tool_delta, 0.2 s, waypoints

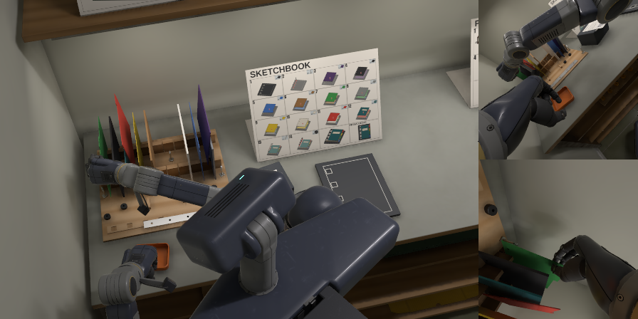R -448 1256 1026, -29 42 86, -95 -5 -30, 0, tips 17 40 124, 23 52 122, 3 52 124, -10 40 66, -21 39 59. L -270 1283 690, 3 99 14, -10 14 -99, 8, tips 15 -31 124, 15 -62 125, 6 -44 74, -10 -40 66, -22 -39 60. Base. Camera 1422, -3 77 63, 100 4 0

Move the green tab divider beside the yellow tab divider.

R464503483500500500500t501514495i498490495m501494497r500500500l500500499 L500500500500500500501t500500500i500499500m500500500r500500500l500500500 B500500500
